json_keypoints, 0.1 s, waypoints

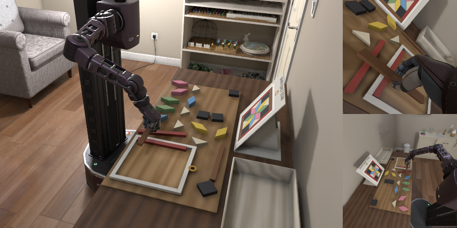R 460 -424 101, -20 -3 -98, 97 15 -20, 18, tips 13 23 105, 20 53 105, 6 53 106, -8 35 51, -18 34 46. Base. Camera 975 -1312 824, -36 76 -54, 89 45 3
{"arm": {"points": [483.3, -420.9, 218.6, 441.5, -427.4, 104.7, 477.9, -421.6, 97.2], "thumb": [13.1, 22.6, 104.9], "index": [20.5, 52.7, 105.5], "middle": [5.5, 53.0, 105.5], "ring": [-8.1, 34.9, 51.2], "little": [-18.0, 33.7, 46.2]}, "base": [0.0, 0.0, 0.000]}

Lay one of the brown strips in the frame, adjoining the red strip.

{"arm": {"points": [467.2, -517.1, 205.5, 431.9, -523.4, 90.4, 454.2, -519.8, 85.7], "thumb": [12.9, 28.9, 103.6], "index": [20.0, 50.2, 104.9], "middle": [5.3, 50.9, 104.8], "ring": [-8.2, 34.1, 52.1], "little": [-17.7, 33.2, 46.5]}, "base": [-0.2, -0.1, 0.000]}
